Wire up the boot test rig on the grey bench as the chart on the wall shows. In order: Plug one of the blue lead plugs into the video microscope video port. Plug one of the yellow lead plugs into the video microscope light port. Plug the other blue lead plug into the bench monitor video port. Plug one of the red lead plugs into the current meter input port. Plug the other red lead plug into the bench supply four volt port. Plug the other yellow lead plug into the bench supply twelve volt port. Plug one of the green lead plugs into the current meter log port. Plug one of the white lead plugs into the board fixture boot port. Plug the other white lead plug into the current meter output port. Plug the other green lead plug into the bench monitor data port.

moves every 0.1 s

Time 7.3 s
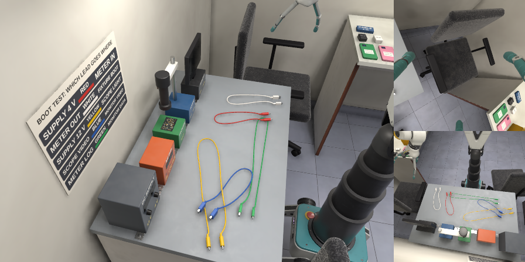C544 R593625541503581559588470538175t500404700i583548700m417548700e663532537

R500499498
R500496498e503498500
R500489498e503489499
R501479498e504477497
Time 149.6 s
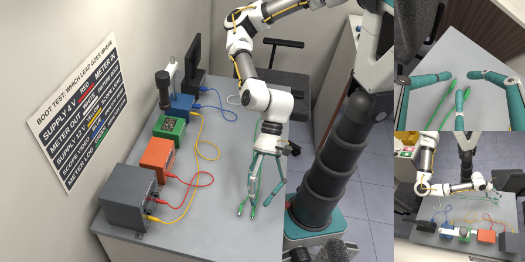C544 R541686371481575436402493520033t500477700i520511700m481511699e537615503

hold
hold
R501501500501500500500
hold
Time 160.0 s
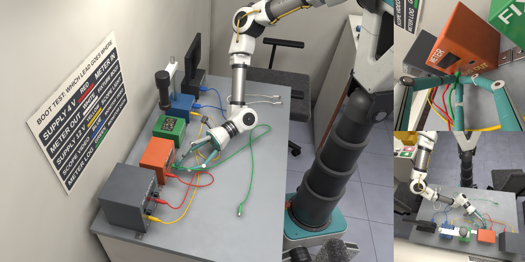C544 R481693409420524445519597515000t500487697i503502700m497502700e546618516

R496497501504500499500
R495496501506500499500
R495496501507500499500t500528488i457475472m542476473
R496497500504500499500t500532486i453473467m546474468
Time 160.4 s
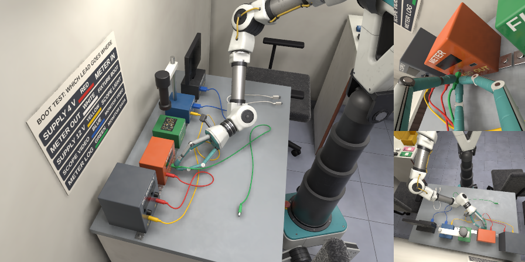C544 R481692409421529447521596521000t500488697i503502700m497502700e545616517

R496498500500500500500t500536483i449471462m550471463
Rt500538482i447469460m552470461
R496499501498500501500
hold
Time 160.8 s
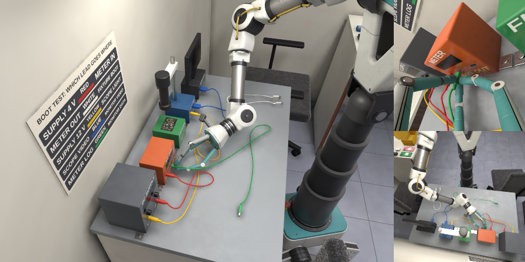C544 R480692409421528446520596520000t500488696i502502700m496502700e545616517

hold
hold
hold
R496498501499501501500
R495498501
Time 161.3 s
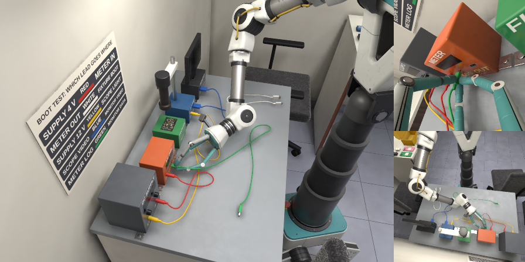C544 R480692409421528445520596520000t500488696i502502700m496502700e545616517

R495497501502501500500
R494497501505501499500
R494496501506501498500i448469460
R494497501
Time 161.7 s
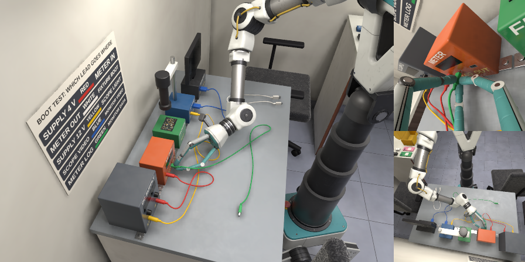C544 R480692409421530447521595523000t500489696i502502700m496502700e545615518

R494498501502501500500
R494499501499501501500
Rt500536483
hold
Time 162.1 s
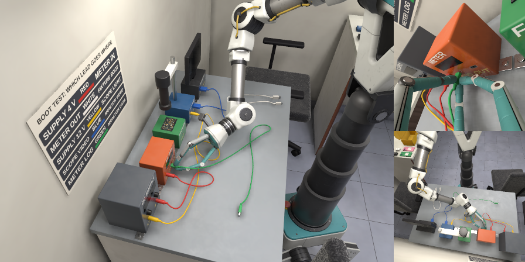C544 R480692409421531447521595524000t500489696i502502700m496502700e545615518

hold
hold
R494498502499501501500
R493498503
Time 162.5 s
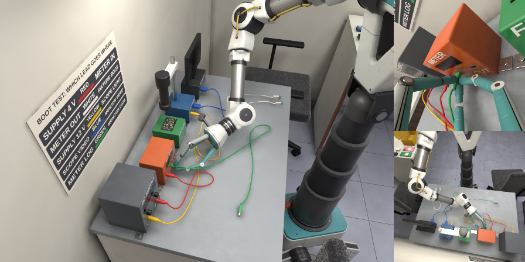C544 R480692409421530446521595523000t500489696i502502700m496502700e545615518

R492497503502501500500
R491496503506501499500
R491496503507501499500
hold
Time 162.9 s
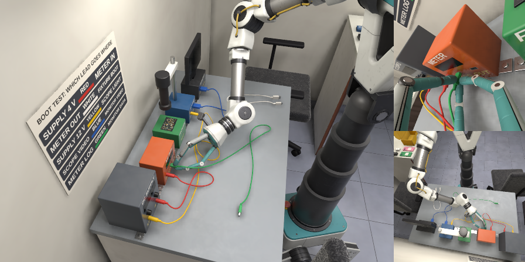C544 R479692410422534448522594527000t500489696i502503700m496502700e544614518

R491498503502502500500
R493498502499502500500
hold
R493498502499501501500
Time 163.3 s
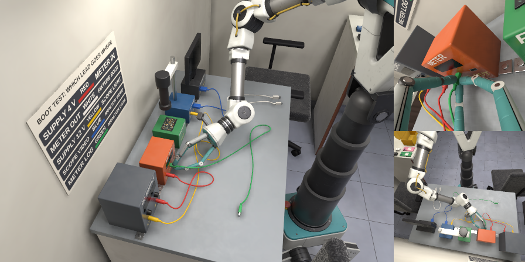C544 R479692410422534448523593527000t500489696i502502700m496502700e544614518

hold
hold
hold
R496498501499502501500
R499498500497502501500
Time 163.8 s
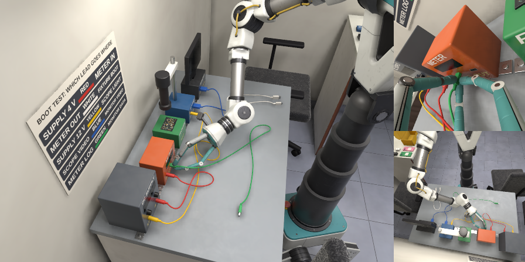C544 R479692410422534448522594527000t500489696i502503700m496502700e544614518

R501499500
R503499499497501501500
hold
R503498499498500501500
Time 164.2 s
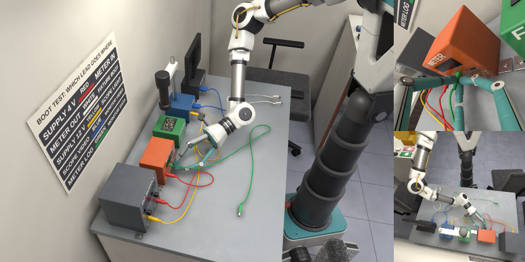C544 R479692410421532448522595524000t500489696i502502701m497502700e545615518

hold
hold
hold
hold
Rt500532486i453472465m547473466
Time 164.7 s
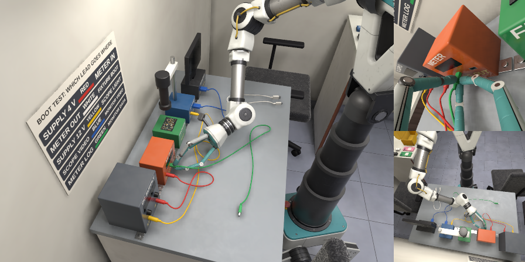C544 R479692410421531447522595523000t500489696i503503701m497502700e545615518

R502499500t500516494i476485483m524486484
Rt500496502i505502497m495503497
Rt500489504i517508499m484509500
Rt500487504
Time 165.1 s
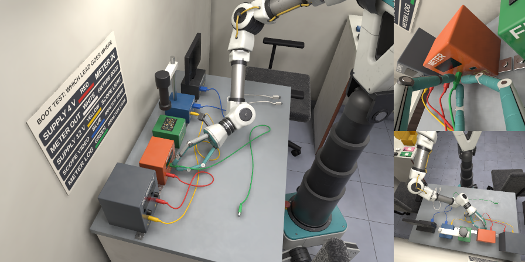C544 R479692410421530447521595523019t500481699i512507699m488508699e545615518

Ri513506501m488506502
Rt500498500m496502500
Ri504502501
Rt500502499i504502501
R501500499
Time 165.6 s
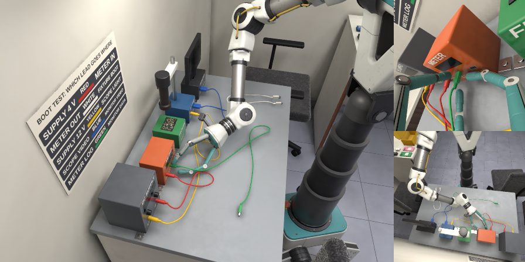C544 R480692410421531447521595523031t500477700i517511699m481512699e545615518

R501499499503500500500i505502501
R503498499507500499500e495493501
R504495499513500497500i505502502
R506493500518500495500
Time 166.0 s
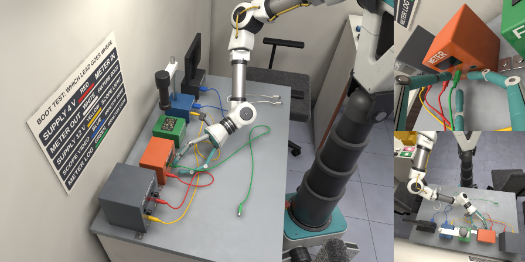C544 R480692410421534449522593528033t500478699i520512699m481512699e544614518

R507491501522501494500
R508491503524500494500
R510490503525500494500i498499499
R510488504525500493500
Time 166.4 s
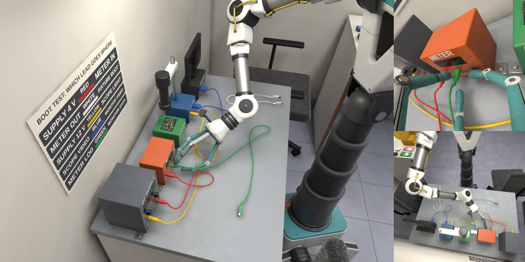C544 R482691412424551460528582550034t500478699i522513700m480512699e539608517

R512482504520503492500
R513473504512507491500i499499500
R515468505503512489500e490481499
R515468506497516488500
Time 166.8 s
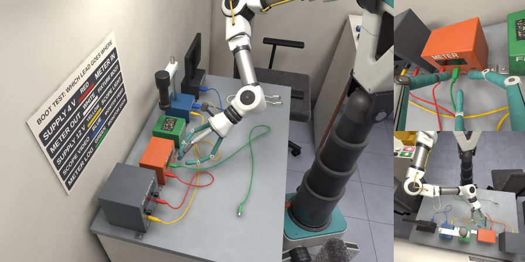C544 R486685414427563473538570560033t500478699i520511700m480512699e534602515

R516473509495519487500
R516478512495520486500
R517481514495521486500
R517483515495521486500
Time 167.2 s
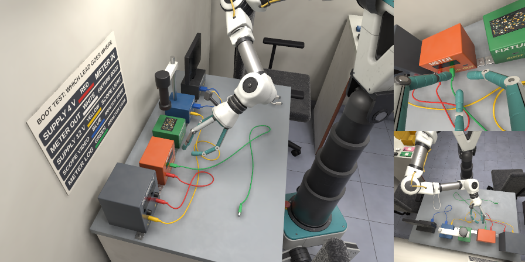C544 R491678418433573484560566546033t500478699i520511700m480512699e534599516

R516485515495521487500
R515487515495520487500
R515488516495520487500
R515488516495521486500
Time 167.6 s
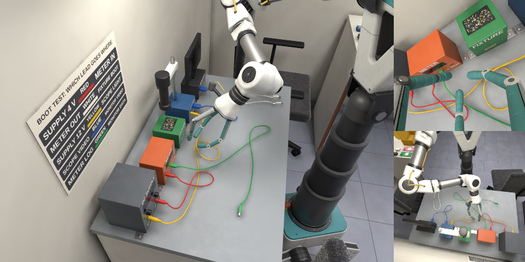C544 R496674424442581493577558527033t500478699i520511700m480512699e534598517

R514489517495521486500
R514489516495521486500
R514491516496521487500
R515491516496521487500
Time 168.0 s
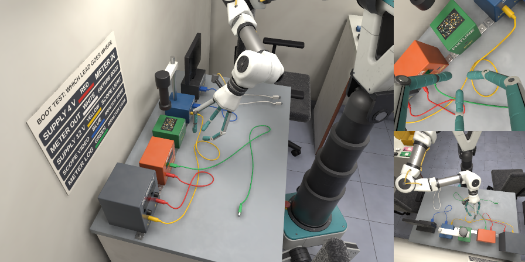C544 R501672430454589500589546504033t500478699i520511700m480512699e535597520

R515492516496521486500
R515493517496521486500
R516493517496520486500
R516494517496520486500
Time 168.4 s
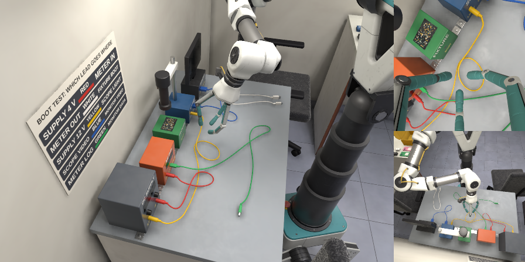C544 R507670436469595505593531481033t500478699i520511700m480512699e536596523

R516494518496520486500
R517495518496521486500
R517495519497521486500
R519496520497520485500
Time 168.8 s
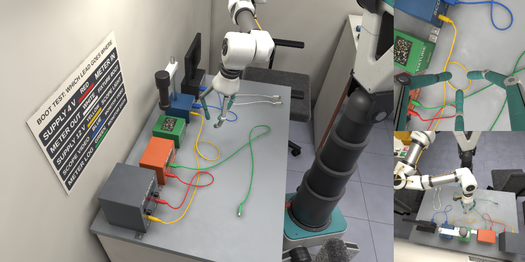C544 R513669442485599506590516459033t500478699i520511700m480512699e539594528

R519496521497520485500e512489522
R520497522497520485500
R521498523497520484500
R523499524497520484500
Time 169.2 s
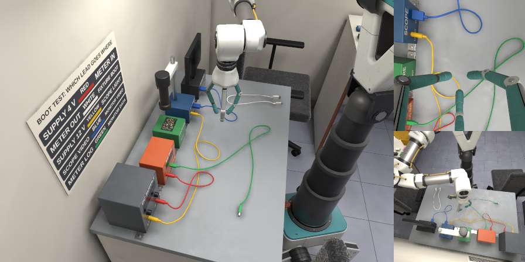C544 R520669449503600504580500440033t500478699i520511700m480512699e543591534

R525499526497519484500
R528499528498519483500
R530500530499518483500
R532501532500518482500
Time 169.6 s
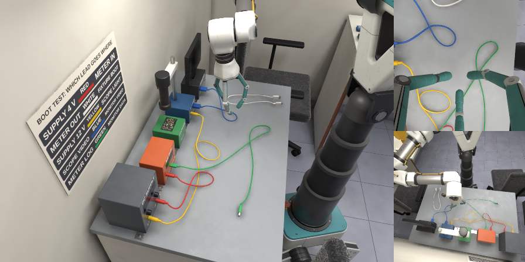C544 R530669458521598498564485425033t500478699i520511700m480512699e549588543

R536502534501518482500
R540504537502518482500
R544505539503518482500
R548507542505517483500
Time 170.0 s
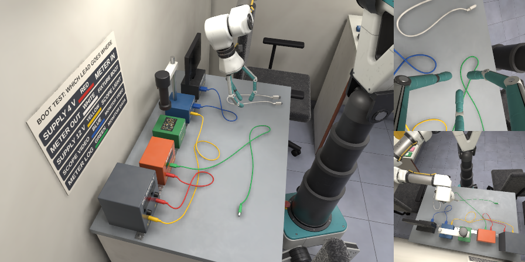C544 R542670469539592493544475414033t500478699i520511700m480512699e559585552

R552510543507517483500
R555512543509516484500
R557516542510516486500
R559520539510516487500
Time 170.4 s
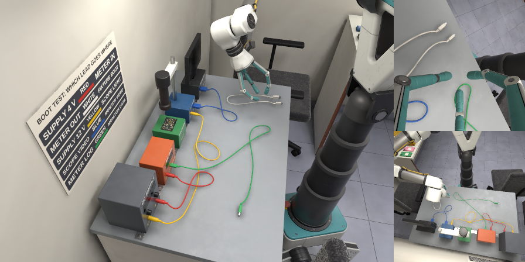C544 R560673483553584492523477405033t500478699i520511700m480512699e571581560

R559524537511515489500
R558527535510514490500
R549531529509511492500
R533535519507508494500
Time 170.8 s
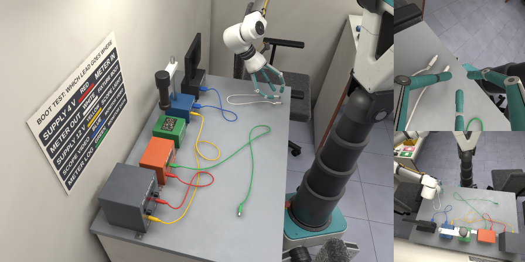C544 R578681495562578492505486401033t500478699i520511700m480512699e580578565

R517531509505505496500
R507521503
R502509500
hold
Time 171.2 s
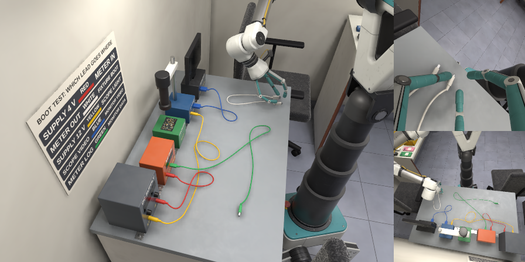C544 R583689497564576492500490401033t500478699i520511700m480512699e580581564

hold
R501499499
Rt500498500i489494500m510494500
Ri487493500m512493500
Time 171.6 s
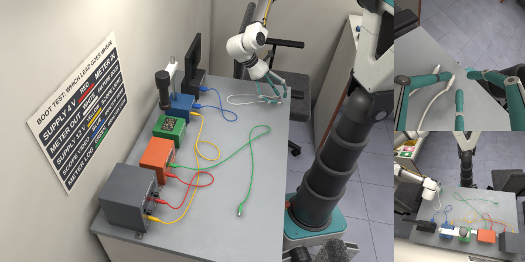C544 R583689497564576492500490401030t500477699i518510700m482511699e580581564

Ri488493499m512493500
hold
Ri497499500m503498500
hold
hold
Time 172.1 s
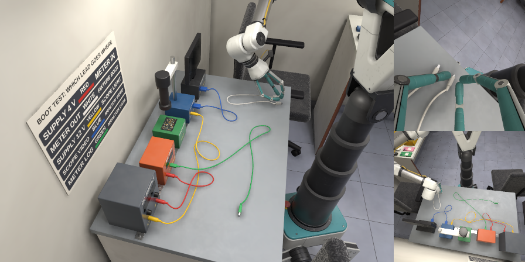C544 R583689497564576492500490401013t500476699i506504700m494504700e580581564

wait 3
R499509497
R498518495e490509494
R498525495
R499523497
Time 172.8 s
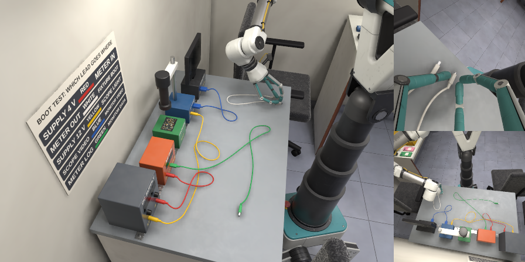C544 R582694496564576492500490401013t500476699i506504700m494504700e578583562

R501516499
hold
hold
R501500499
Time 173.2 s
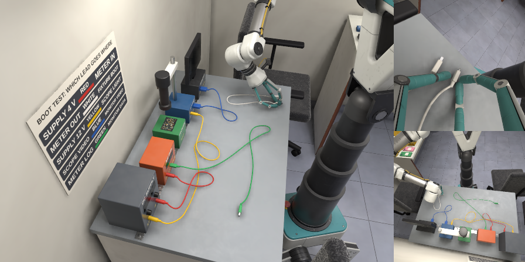C544 R582698496564576492500490401013t500476699i506504700m494503700e577585561

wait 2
Rt500504500i496498500m504498500
hold
Rt500504501
Rt500504500
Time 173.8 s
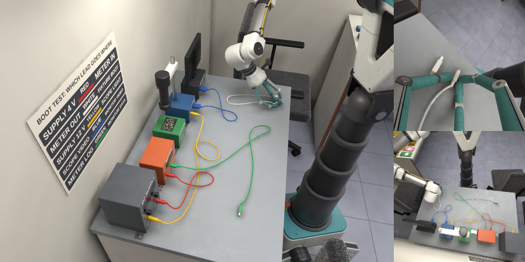C544 R582698496564576492500490401008t500480700i505502701m495502700e576585561

Rt500505500
Rt500506500
Rt500505500
Rt500512495i481490491m518490491
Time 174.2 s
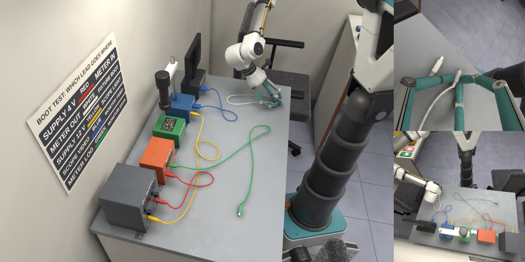C544 R582698496564576492500490401005t500485700i505503701m495503701e576585561

Rt500525489i465480480m534481480
Rt500529486i460477474m539477475
Rt500527488i461478475m538478476
Rm538478476
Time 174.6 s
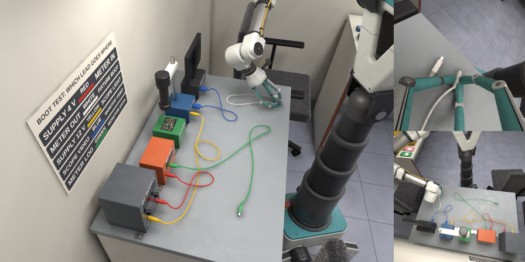C544 R582698496564576492500490401001t500487697i503502700m497502700e577585561

hold
hold
R501493499
R501484499500501500500
R500474499500506500500
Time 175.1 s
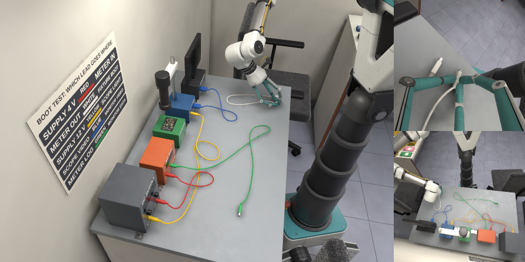C544 R582696496564576492500490401001t500487697i503502700m497502700e577585562

R498470500500513500500
R493471500500519500500
R487476499500523500500
R481481497500525500500
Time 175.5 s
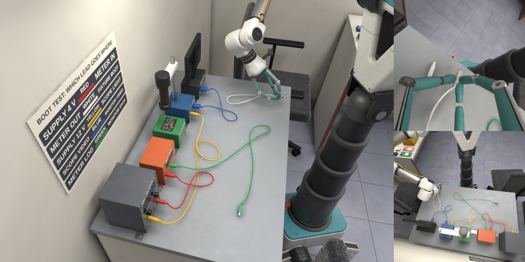C544 R579687495561577479480490403001t500487697i503502700m497502700e582577565

R478485496501526499500
R477488496501526498500
R477489497501525497500
R478490496501525497500
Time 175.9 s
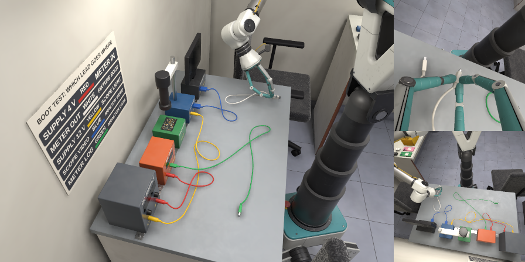C544 R571684493555576464453492412001t500487697i503502700m497502700e586572567

R478490496501525496500
R480491496501525495500
R480492496501525495500
R480492496502525494500
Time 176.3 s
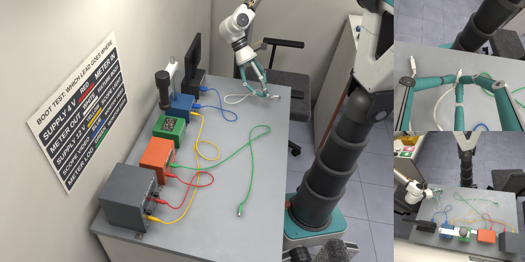C544 R564681491547574451431496428001t500487697i503502700m497502700e588570568

R480492495502525494500
R481493494502524493500
R482493493502524492500
R482494493502523491500
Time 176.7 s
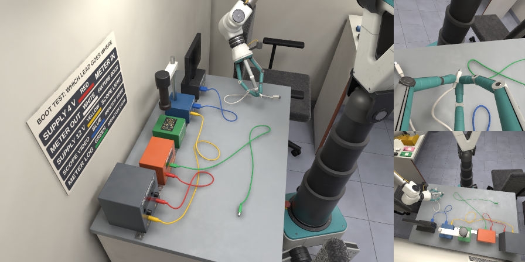C544 R557679489538571441414504449001t500487697i503502700m497502700e590568569

R482493492502523490500
R482494490502523489500
R482494489503523489500
R483494488503523489500
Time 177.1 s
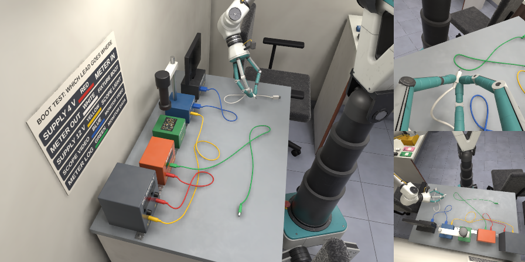C544 R550677486531569435405516472001t500487697i503502700m497502700e590568569

R484494488503522488500
R484495487502522488500
R484495486502522487500
R485495484502522487500
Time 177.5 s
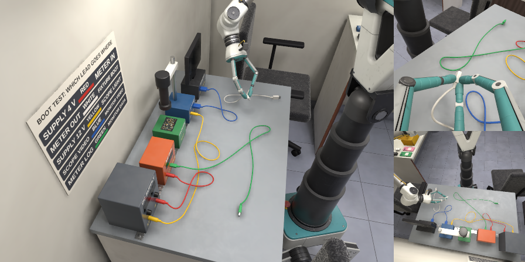C544 R544676482523567430404529496001t500487697i503502700m497502700e589568568

R485496484502522487500
R486496483502521486500
R487497482502521486500
R487497481502521486500
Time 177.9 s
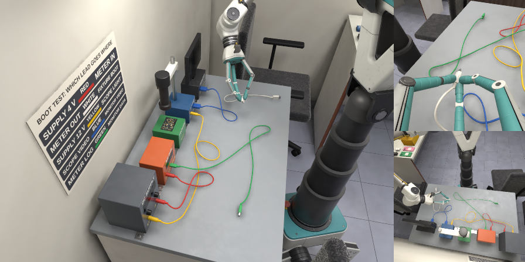C544 R539675476517566427412544519001t500487697i503502700m497502700e588569568

R488497480501521486500
R488497480501522487500
R488498480500522487500
R489499480499522487500
